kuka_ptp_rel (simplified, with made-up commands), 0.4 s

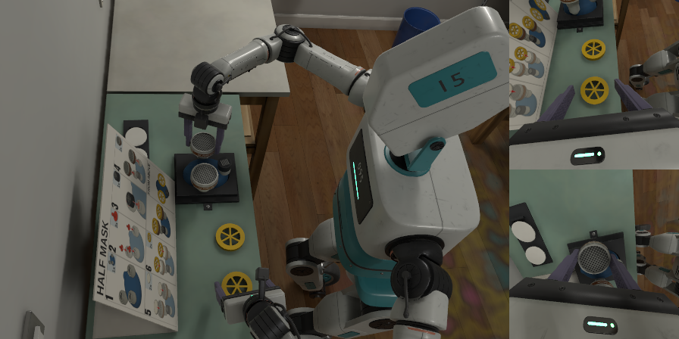R joints 87 41 -79 91 -92 99 153, 502 -215 942, 0 0 -100, -97 23 0, 73. L joints 37 73 -45 127 -85 59 -32, 382 166 896, 16 -61 -78, -97 -26 0, 98. Torso joints 336. Camera 480 571 1975, -10 -57 -82, -99 -1 13

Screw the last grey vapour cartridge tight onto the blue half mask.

R: PTP_REL {A1 0.10, A2 -0.24, A3 -0.13, A4 -0.14, A5 -0.04, A6 0.29, A7 -0.09}
R: GRIP(86.1)
